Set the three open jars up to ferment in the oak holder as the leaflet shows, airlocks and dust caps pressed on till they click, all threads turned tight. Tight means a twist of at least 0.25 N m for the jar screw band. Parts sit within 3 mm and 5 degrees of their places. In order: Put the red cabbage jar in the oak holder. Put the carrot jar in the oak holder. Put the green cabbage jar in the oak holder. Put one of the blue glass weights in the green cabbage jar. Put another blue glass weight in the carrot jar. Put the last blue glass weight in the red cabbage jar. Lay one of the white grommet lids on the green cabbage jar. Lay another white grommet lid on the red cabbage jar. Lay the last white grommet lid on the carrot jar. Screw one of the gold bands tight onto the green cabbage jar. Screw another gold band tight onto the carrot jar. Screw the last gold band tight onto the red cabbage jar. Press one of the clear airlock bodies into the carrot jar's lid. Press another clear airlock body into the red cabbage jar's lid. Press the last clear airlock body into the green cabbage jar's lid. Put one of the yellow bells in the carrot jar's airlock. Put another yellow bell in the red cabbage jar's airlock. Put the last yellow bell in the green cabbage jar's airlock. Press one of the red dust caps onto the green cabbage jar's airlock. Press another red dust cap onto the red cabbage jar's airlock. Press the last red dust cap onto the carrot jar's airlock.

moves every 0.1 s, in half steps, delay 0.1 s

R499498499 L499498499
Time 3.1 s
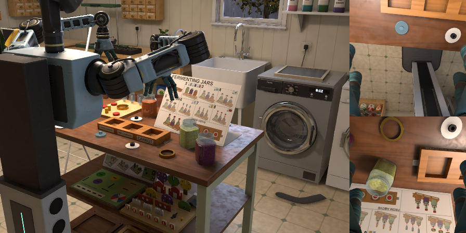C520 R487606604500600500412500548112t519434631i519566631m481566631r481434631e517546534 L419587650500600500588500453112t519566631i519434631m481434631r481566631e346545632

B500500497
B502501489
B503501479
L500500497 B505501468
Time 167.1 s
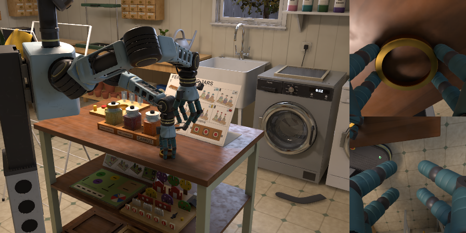C520 R514615551500600500576500436022t519481631i519519631m481519631r481481631e479539486 L495669592500600500523500403058t519536631i519462631m481461631r481536631e431590629

L493426507500452500500
L493418513500430500500
L490422515500418500500r500487498
L490430518500412500500
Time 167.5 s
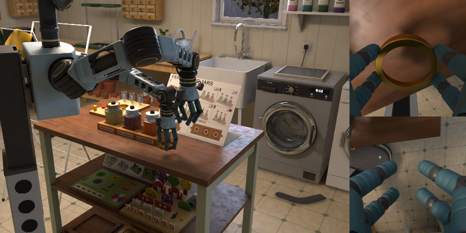C520 R514615551500600500576500436022t519481631i519519631m481519631r481481631e479539486 L494657593501600500545500411056t519535631i519463631m481462631r481535631e432584634

L487436521501410501500
L488442525500408503500
L486448528500408503500
L486452531499408501500
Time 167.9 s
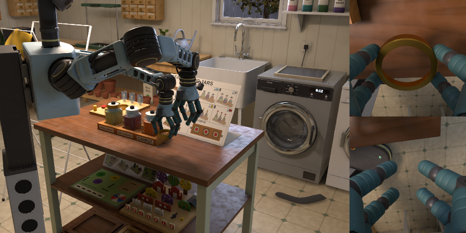C520 R514615551500600500576500436022t519481631i519519631m481519631r481481631e479539486 L493645596501600501585500448056t519535631i519463631m481462631r481535631e430579640

L483456534500410500500
L481458535500410500500
L480462537501410501500
L480466539500410503500
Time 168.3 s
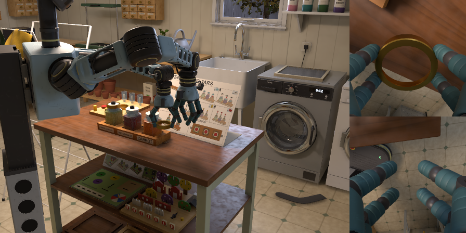C520 R514615551500600500576500436022t519481631i519519631m481519631r481481631e479539486 L490637602501600500600499501056t519535631i519463631m481462631r481535631e428576647

L480470542499410501500
L480472545500410500500
L478474547500412500500
L477478548500412503500
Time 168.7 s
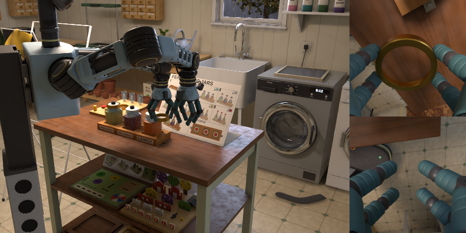C520 R514615551500600500576500436022t519481631i519519631m481519631r481481631e479539486 L487632609500600500584500554056t519535631i519463631m481462631r481535631e424574653

L476480552500410503500
L474480554499410501500
L473480558500410500500
L470482563500410500500
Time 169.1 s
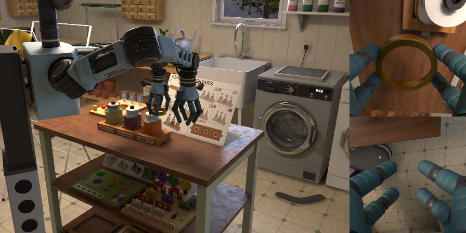C520 R514615551500600500576500436022t519481631i519519631m481519631r481481631e479539486 L483628618500600500543500590056t519535631i519463631m481462631r481535631e419573660

L468484568501414501500
L468492570500426503500
L470502566500444503500
L477514548500466500500
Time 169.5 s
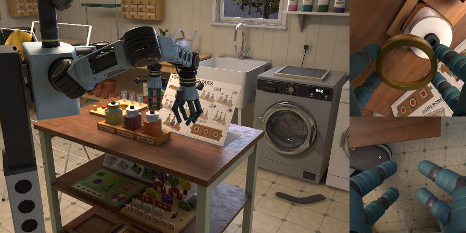C520 R514615551500600500576500436022t519481631i519519631m481519631r481481631e479539486 L478625630500600500491500600056t519535631i519463631m481462631r481535631e412573667

L486518528
L493514513
hold
hold
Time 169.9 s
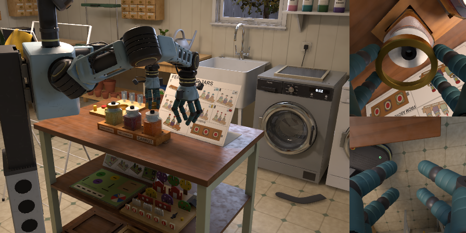C520 R514615551500600500576500436022t519481631i519519631m481519631r481481631e479539486 L476628636500600500476500597056t519535631i519463631m481462631r481535631e407574670

hold
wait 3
L494500500
hold
hold
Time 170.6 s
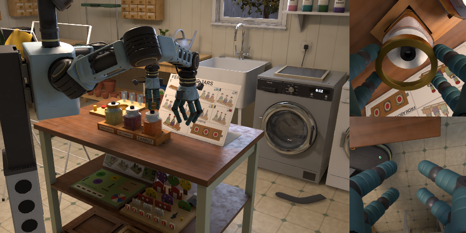C520 R514615551500600500576500436022t519481631i519519631m481519631r481481631e479539486 L476628637500600500477500597056t519535631i519463631m481462631r481535631e407574671

L497498500
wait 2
L497510500
L496520501
L496530501501500499500
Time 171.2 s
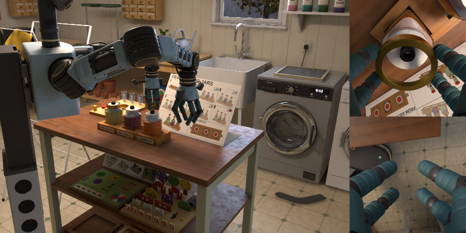C520 R514615551500600500576500436022t519481631i519519631m481519631r481481631e479539486 L475629637500600500477500597056t519535631i519463631m481462631r481535631e406574671

L497530503
L499528501
L497524500
L497520500
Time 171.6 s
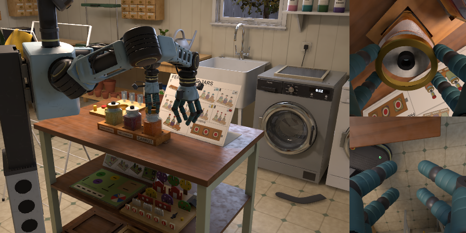C520 R514615551500600500576500436022t519481631i519519631m481519631r481481631e479539486 L475634637500600500477500597056t519535631i519463631m481462631r481535631e406576671

L497514500
L497510500
L497506500
L497504500
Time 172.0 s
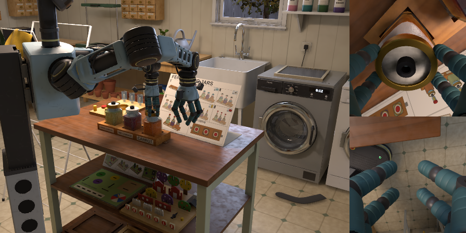C520 R514615551500600500576500436022t519481631i519519631m481519631r481481631e479539486 L475637637500600500477500597056t519535631i519463631m481462631r481535631e406578670

hold
hold
L499502501500528500500
L500502500500558500500
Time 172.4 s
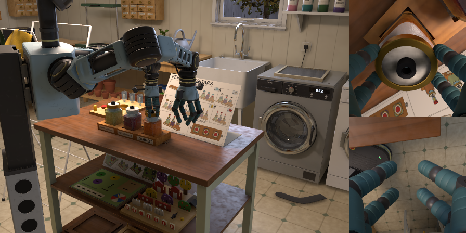C520 R514615551500600500576500436022t519481631i519519631m481519631r481481631e479539486 L475638637500600500478500597056t519535631i519463631m481462631r481535631e406578670

L500502500500594500500
L501502499500618500500
L501502496500632500500
L501502496500636500500
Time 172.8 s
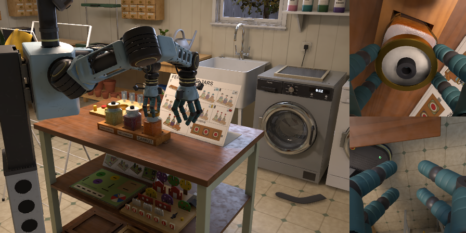C520 R513615551500600500576500436022t519481631i519519631m481519631r481481631e479539486 L475638637500600500534500594056t519535631i519463631m481462631r481535631e406577670

L500502494500636500500
L500502494500636500500
L499502493500638500500
L497502491500638500500
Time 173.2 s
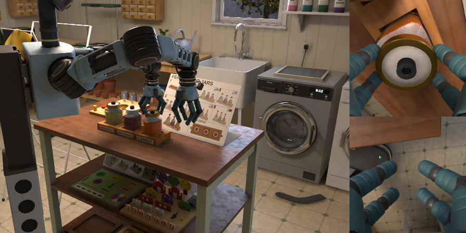C520 R513615551500600500576500436022t519481631i519519631m481519631r481481631e479539486 L476638637500600500593500538056t519535631i519463631m481462631r481535631e407577670

L497502491500638500500
L497502491500636500500e506490497
L496502493500636500500
L494502494500636500500
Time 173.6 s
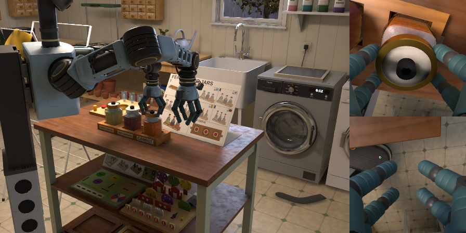C520 R513615551500600500576500436022t519481631i519519631m481519631r481481631e479539486 L476638636500600500590500457056t519535631i519463631m481462631r481535631e407576670

L494504494499638499500
L493504496499638499500
L493504496500636500500
L492504497500636500500
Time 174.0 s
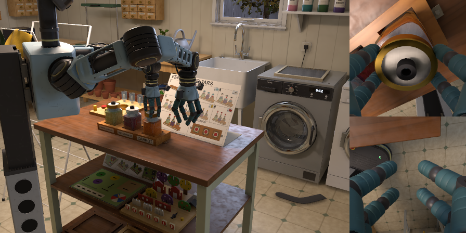C520 R514615551500600500576500436022t519481631i519519631m481519631r481481631e479538486 L475638636500600500528500404056t519535631i519462631m481462631r481535631e407575670

L493504499499636501500
L492502500499638501500
L493502501499638501500
L493502501499638501500
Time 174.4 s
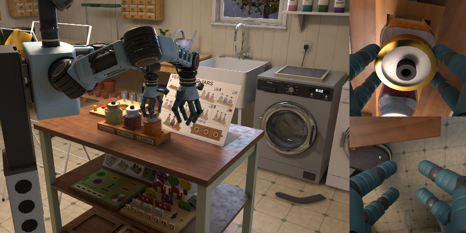C520 R514615551500600500576500436022t519481631i519519631m481519631r481481631e479538486 L475638636500600501448501415056t519535631i519462631m481462631r481535631e407574670

L493502501499636501500
L494502503499632501500
L494502503500614500500
L494502503500588500500t499494500i501511499m501511499r501490499e504490499
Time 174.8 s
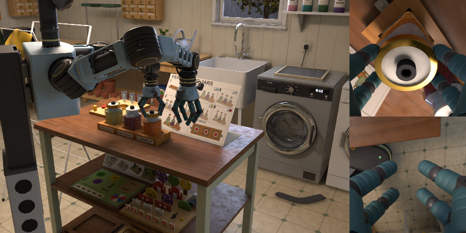C520 R514615551500600500576500436022t519481631i519519631m481519631r481481631e479538486 L475638636500600500402500480056t519534631i519462631m481462631r481535631e406574671

L496502501500552500500t500498500i500504500m500504500r500497500
L496502501499524501500t500501500i500499500m500499500r500501500
Lt500503500i500497500m500497500r500503500
Lt500506500i500496500m500496500r500506500
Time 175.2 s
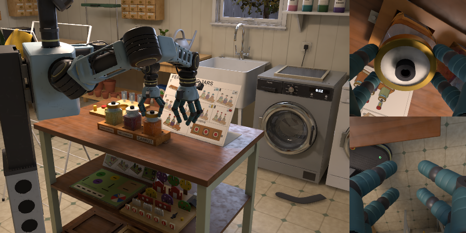C520 R514615551500600500576500436022t519481631i519519631m481519631r481481631e479539486 L474639636500600500401500511059t519535631i519460631m481459631r481536631e406572671

Lt500511500i500491500m500491500r500511500
Lt500509500i500491500r500509500
L497498500t500505500i500496500m500498500
Li500501500r500502500
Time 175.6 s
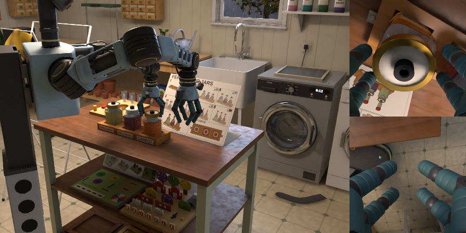C520 R514615551500600500576500436022t519481631i519519631m481519631r481481631e479539486 L474639637500600500401500511078t519546631i519452631m481452631r481545631e406573671

hold
L499498499500496500500
L500498497500474500500
L503498497500446500500
L503498497500412500500
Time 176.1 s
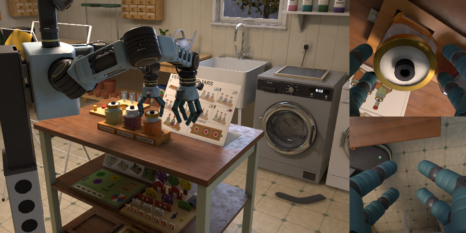C520 R514615551500600500576500436022t519481631i519519631m481519631r481481631e479539486 L474639636500600500400500503076t519546631i519454631m481453631r481546631e406573671

L501498499500388500500
L499498499500376500500
L497498500500372500500
L497498500500372500500
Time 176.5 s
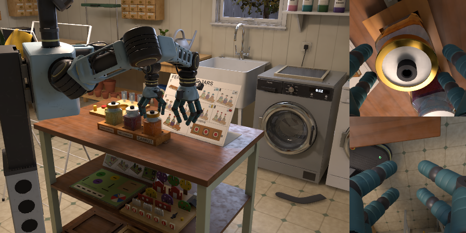C520 R514615551500600500576500436022t519481631i519519631m481519631r481481631e479539486 L475638636500600500420500440076t519546631i519454631m481453631r481546631e407573670

L497500500501370499500
L497500500501370499500
L497500500501370499500
L497498500500372500500
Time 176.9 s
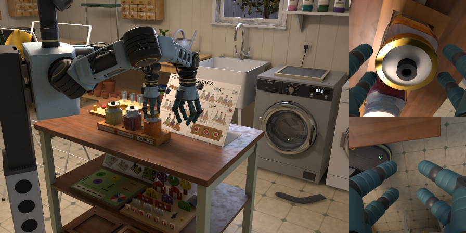C520 R514615551500600500576500436022t519481631i519519631m481519631r481481631e479539486 L475639636500600500488500401076t519546631i519454631m481453631r481546631e407574670

L497498500500372500500
L497498500500370500500
L497500500500370500500
L499500499500370500500
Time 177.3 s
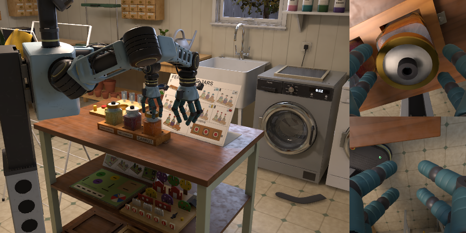C520 R514615551500600500576500436022t519481631i519519631m481519631r481481631e479539486 L475638636500600500563500422076t519546631i519454631m481453631r481546631e407575670

L499500499501372499500e501500499
L499498499501372499500
L497498500500374500500
L497498500500392500500
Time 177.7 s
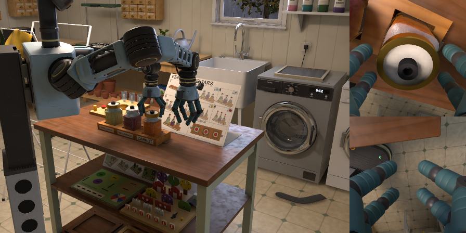C520 R514615551500600500576500436022t519481631i519519631m481519631r481481631e479539486 L475638636500600501600500490076t519546631i519454631m481453631r481546631e407576670

L497500500500418500500t500494500i500506500m500506500r500494500
L497500500500452500500
Lt500495500i500506500m500506500
L497500500500494500500t500495500i500505500m500506500r500495500
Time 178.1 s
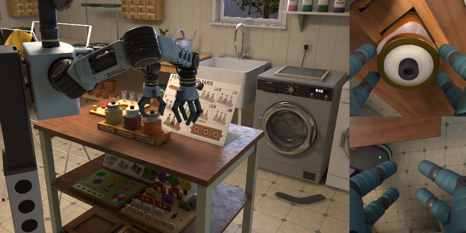C520 R514615551500600500576500436022t519481631i519519631m481519631r481481631e479539486 L475638636500600500593500536067t519541631i519458631m481458631r481542631e407577670

Lt500495500i500505500m500506500r500495500
Lt499500500i500505500m500505500r500495500
Li500505500m500505500r500499500
Lt500497500i500503500m500503500r500497500
Lt500492500i500507500m500508500r500491500
L499498499t500489499i500512499m500512499r500485499
